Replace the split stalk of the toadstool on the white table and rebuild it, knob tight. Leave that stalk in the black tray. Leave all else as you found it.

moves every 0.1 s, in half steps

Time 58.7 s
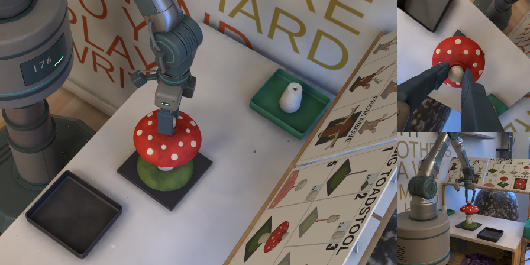C557 R508779437500600500510500599031e453645477

R484498498500380500500
R485498494500380502500
R486498491499378502500
R489498488500378500500
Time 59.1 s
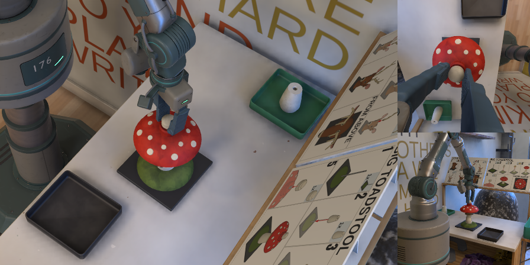C557 R505779436500600500429500570031e452645477

R490498487500380500500
R494498487498380501500
R497498486498378501500
R502498486498378500500
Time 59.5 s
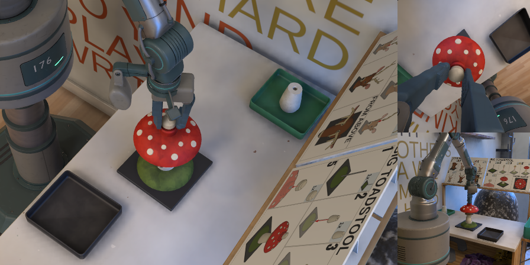C557 R504779433499600501401500488031e451645475

R503498488498388500500
R503498492498430499500
R501498498498474499500
R499498502
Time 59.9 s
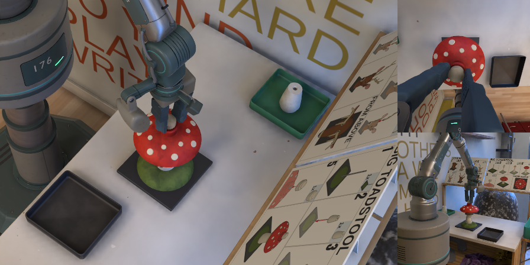C557 R505779431499600500421499439031e452646474

hold
R499498502500500500512
hold
hold
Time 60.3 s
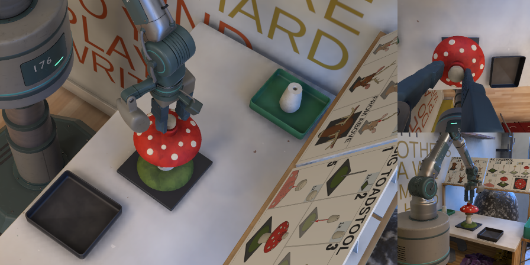C557 R505779431499600500421499439043e452646474

hold
R498498503500508500500
R492498507500550500500
R486498512500594500500
